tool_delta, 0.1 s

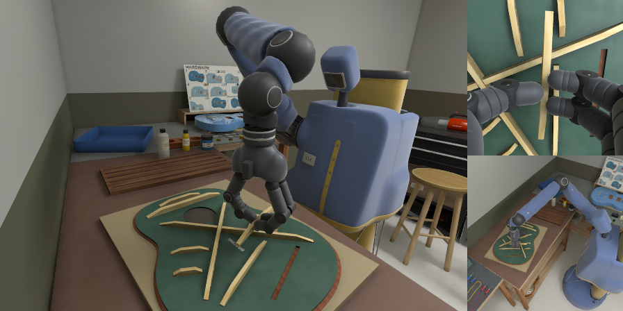R 60 310 467, 5 100 2, 84 -3 -54, 2, tips 0 -13 158, 15 12 160, -15 12 160. Base. Camera 377, 1 33 94, 100 -3 0

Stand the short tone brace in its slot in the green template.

R480551507500500495498t500508496i500494497m500494497 B500500500
